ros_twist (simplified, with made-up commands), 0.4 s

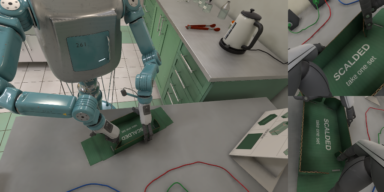R 514 -106 45, -16 -18 -97, 64 73 -24, 71, tips 15 -12 123, 15 103 125, 6 44 74. L 516 65 22, -17 -5 -98, -97 16 16, 96, tips 16 37 106, 21 -129 107, 4 -130 109. Base. Camera 824 -227 695, -50 46 -74, 55 82 14

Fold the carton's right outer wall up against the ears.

right_twist: {linear: {x: 0.022, y: 0.011, z: 0.034}, angular: {x: 0.00, y: -0.02, z: 0.04}}
right_gripper: {position: 0.072}
right_thumb: {thumb_x: 0.000, thumb_y: 0.000, thumb_z: 0.000}
right_index: {index_x: -0.001, index_y: 0.005, index_z: -0.002}
right_middle: {middle_x: 0.000, middle_y: 0.000, middle_z: 0.000}
left_twist: {linear: {x: 0.000, y: 0.000, z: 0.000}, angular: {x: 0.00, y: 0.00, z: 0.00}}
left_gripper: {position: 0.096}
left_thumb: {thumb_x: 0.000, thumb_y: 0.000, thumb_z: 0.000}
left_index: {index_x: 0.000, index_y: 0.000, index_z: 0.000}
left_middle: {middle_x: 0.000, middle_y: 0.000, middle_z: 0.000}
cmd_vel: {linear: {x: 0.000, y: 0.000}, angular: {z: 0.000}}
